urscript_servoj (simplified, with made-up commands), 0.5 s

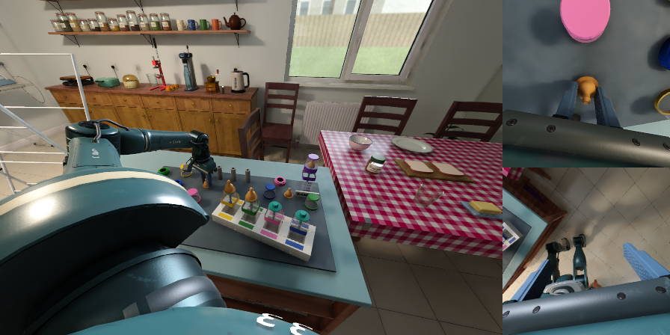R joints -17 142 43 86 -41 104 -150, 393 -276 476, 0 0 -100, 0 -100 0, 110. L joints 66 89 -88 79 -86 68 -2, 343 611 34, 0 0 -100, -15 99 0, 27. Torso joints 387. Base. Head 46 36. Camera 90 63 531, 56 58 -59, 72 -69 0
right: servoj([-0.2961, 2.4726, 0.7453, 1.5063, -0.7098, 1.8085, -2.6114])
right: rq_move(0)
left: servoj([1.1573, 1.5555, -1.5432, 1.3805, -1.5002, 1.1914, -0.0427])
left: rq_move(192)
set_torso([0.387])
set_base([0.000, 0.000, 0.0000])
set_head([0.8049, 0.6294])

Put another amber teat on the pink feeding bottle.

right: servoj([-0.2970, 2.4730, 0.7453, 1.5055, -0.7099, 1.8084, -2.6119])
left: servoj([1.2752, 1.6414, -1.3489, 1.5912, -1.5486, 1.4994, 0.3425])
left: rq_move(200)
set_base([0.000, 0.000, 0.0001])
